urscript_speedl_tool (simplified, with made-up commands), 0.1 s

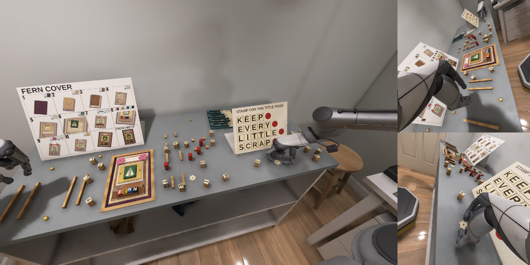R 331 534 416, -6 99 -12, -95 -2 30, 19, tips 16 26 122, 17 75 124, 7 47 80, -11 43 71. L -511 387 254, 0 100 0, -73 0 -69, 11, tips 15 -31 134, 17 -69 136, 7 -47 80, -11 -44 71. Base. Head -13 41. Camera 540, 0 66 75, 100 0 0

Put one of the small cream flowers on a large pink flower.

right: speedl(in_tool([0.001, 0.001, 0.007, 0.00, 0.00, 0.00]), a=5)
right: rq_move(209)
right: set_thumb([0.000, 0.000, 0.000])
right: set_index([0.000, 0.000, 0.000])
right: set_middle([0.000, 0.000, 0.000])
right: set_ring([0.000, 0.000, 0.000])
left: speedl(in_tool([0.000, 0.000, 0.000, 0.00, 0.00, 0.00]), a=5)
left: rq_move(228)
left: set_thumb([0.000, 0.000, 0.000])
left: set_index([0.000, 0.000, 0.000])
left: set_middle([0.000, 0.000, 0.000])
left: set_ring([0.000, 0.000, 0.000])
set_base([0.000, 0.000, 0.00])
set_head([0.00, 0.00])
